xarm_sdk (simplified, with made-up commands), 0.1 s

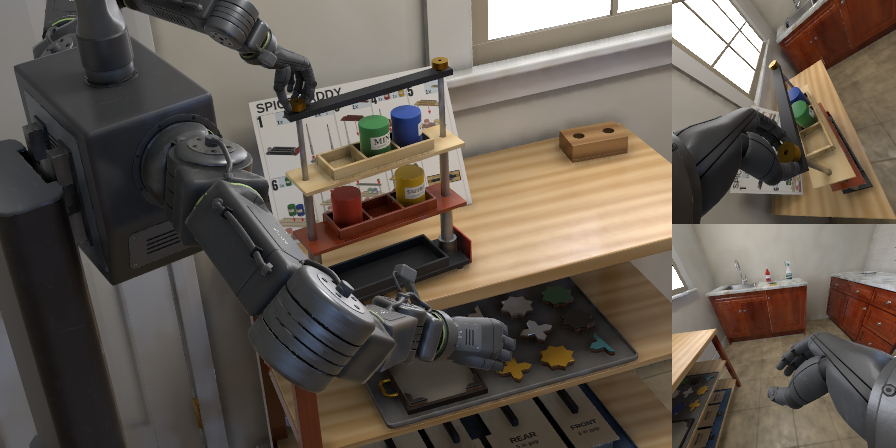R 370 -330 303, 46 54 -71, 77 -64 0, 24, tips 13 21 104, 18 58 106, 3 58 105, -11 58 103, -23 60 91. L 440 251 420, 0 0 -100, -99 -14 0, 22, tips 12 -22 104, 18 -58 105, 3 -56 105, -11 -53 102, -23 -55 92. Base. Camera -359 -1280 1234, 41 74 -52, 84 -53 -9
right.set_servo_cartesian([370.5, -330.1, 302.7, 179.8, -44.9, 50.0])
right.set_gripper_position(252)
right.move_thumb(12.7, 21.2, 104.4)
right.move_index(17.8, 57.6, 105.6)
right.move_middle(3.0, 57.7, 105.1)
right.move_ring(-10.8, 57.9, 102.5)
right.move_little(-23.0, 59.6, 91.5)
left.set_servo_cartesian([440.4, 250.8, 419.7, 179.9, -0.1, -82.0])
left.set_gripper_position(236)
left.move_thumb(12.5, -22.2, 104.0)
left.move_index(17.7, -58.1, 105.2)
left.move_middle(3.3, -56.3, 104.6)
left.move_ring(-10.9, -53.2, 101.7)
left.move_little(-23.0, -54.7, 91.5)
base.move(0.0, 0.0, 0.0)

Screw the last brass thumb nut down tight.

right.set_servo_cartesian([370.6, -329.8, 302.6, 179.8, -44.9, 50.0])
left.set_servo_cartesian([440.8, 251.1, 419.3, 179.8, -0.1, -100.0])
left.set_gripper_position(83)
left.move_thumb(14.6, -43.0, 97.1)
left.move_index(17.4, -43.7, 101.3)
left.move_middle(4.1, -50.6, 102.7)
left.move_ring(-10.9, -51.3, 101.7)
left.move_little(-23.0, -53.7, 91.6)
